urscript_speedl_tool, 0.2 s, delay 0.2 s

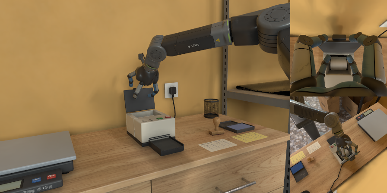R -26 129 955, -30 68 67, 84 52 -14, 78, tips 0 -47 147, 46 0 146, 0 47 146, -46 0 146. Camera 330, -1 17 99, 100 4 0

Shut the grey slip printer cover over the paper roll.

speedl(in_tool([-0.037, 0.037, -0.014, 0.13, 0.12, -0.02]), a=5)
rq_move(136)
set_thumb([0.000, 0.020, 0.000])
set_index([-0.026, 0.000, 0.001])
set_middle([0.000, -0.023, 0.000])
set_ring([0.026, 0.000, 0.001])
